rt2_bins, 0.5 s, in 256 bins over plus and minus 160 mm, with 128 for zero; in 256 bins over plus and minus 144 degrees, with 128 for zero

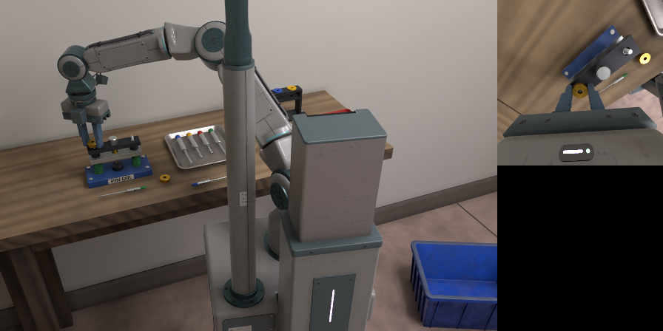R 384 490 119, 0 0 -100, -41 -91 0, 29. Base. Camera -820 242 808, 82 -12 -56, -15 -99 -1

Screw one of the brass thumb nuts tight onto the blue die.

0 128 128 128 128 128 71 255 128 128 128
